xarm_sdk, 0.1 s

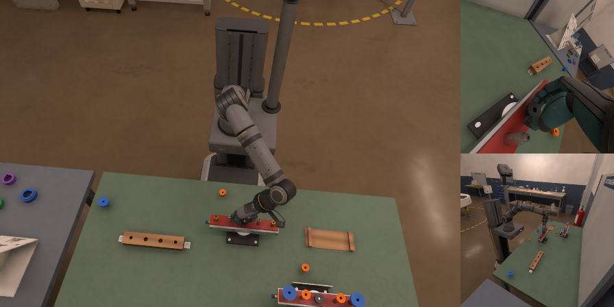R 526 80 117, 0 1 -100, 17 -99 -1, 24, tips 10 20 104, 17 56 104, 4 57 105. Base. Camera 900 58 1109, -54 -5 -84, -11 99 1
arm.set_servo_cartesian([526.2, 80.5, 117.1, -179.3, -0.2, 9.6])
arm.set_gripper_position(250)
arm.move_thumb(10.4, 20.0, 104.2)
arm.move_index(17.4, 56.1, 104.5)
arm.move_middle(3.6, 56.6, 104.5)
base.move(0.0, 0.0, 0.0)

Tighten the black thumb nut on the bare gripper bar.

arm.set_servo_cartesian([525.7, 79.3, 117.7, -180.0, -0.1, -23.7])
arm.set_gripper_position(92)
arm.move_thumb(12.9, 28.7, 102.7)
arm.move_index(17.4, 52.6, 104.0)
arm.move_middle(3.6, 54.7, 104.1)
base.move(0.2, 0.1, 0.0)
